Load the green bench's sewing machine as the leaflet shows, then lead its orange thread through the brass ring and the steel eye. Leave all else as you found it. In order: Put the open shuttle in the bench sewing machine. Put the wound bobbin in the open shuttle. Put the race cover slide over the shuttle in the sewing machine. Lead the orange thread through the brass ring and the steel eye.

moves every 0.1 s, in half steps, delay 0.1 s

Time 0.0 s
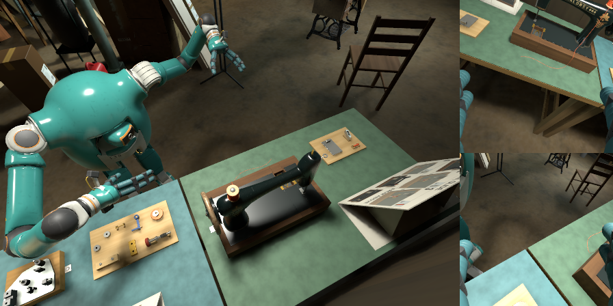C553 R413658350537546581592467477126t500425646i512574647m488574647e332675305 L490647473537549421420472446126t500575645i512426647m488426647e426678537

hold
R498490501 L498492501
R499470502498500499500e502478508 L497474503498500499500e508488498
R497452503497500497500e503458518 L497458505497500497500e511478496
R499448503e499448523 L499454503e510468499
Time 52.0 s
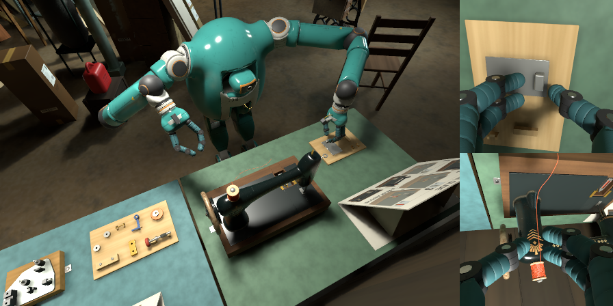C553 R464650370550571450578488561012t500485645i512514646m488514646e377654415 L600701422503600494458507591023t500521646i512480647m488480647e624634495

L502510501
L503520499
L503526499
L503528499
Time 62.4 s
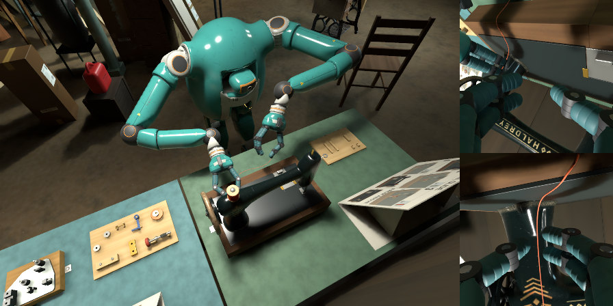C553 R490689349532528409595490530012t500485645i512514646m488514646e398664402 L525677384470559425592539494028t500523645i512478646m488478647e607632462

L487488509469526482500
L488490507478518486500
L492494505488510492500
hold
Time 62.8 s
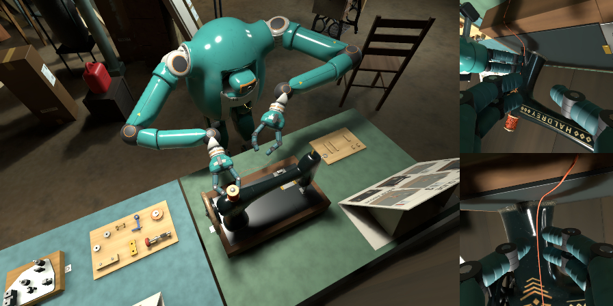C553 R490689349532528409595490530012t500485645i512514646m488514646e398664402 L521674386463548420593524471028t500523645i512478646m488478647e609635465

hold
R502500494 L501502498500500500500
R506500487498500499500
R509502482 L500500500
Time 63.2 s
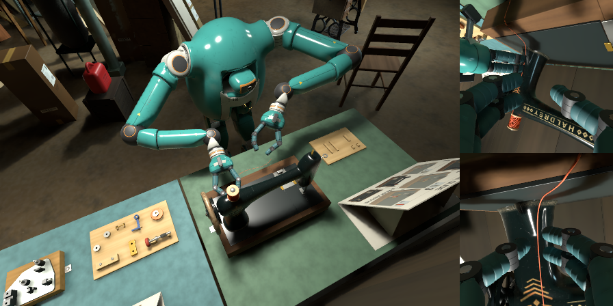C553 R491688348532528409595490530012t500485645i512514646m488514646e398664402 L521674386463547420593523470028t500523645i512478646m488478647e609635465

R509504479
R507504481
R505504484
R503502488
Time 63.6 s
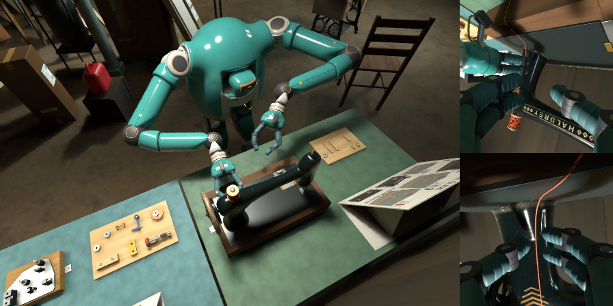C553 R492689344532527409595490530012t500485645i512514646m488514646e400665401 L521674386463547420593523470028t500523645i512478646m488478647e609635465

R504502491
hold
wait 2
Rt500505500i500495500m500495500
hold
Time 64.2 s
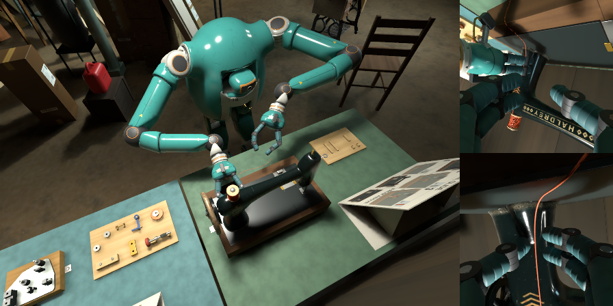C553 R493690342532527409595490530012t500485645i512514646m488514646e401665401 L521674386463547420593523470028t500523645i512478646m488478647e609635465

Rt500505500i500495500m500495500
Rt500505500i500495500m500495500
Rt500505500i500495500m500495500
Rt500501500i500499500m500499500
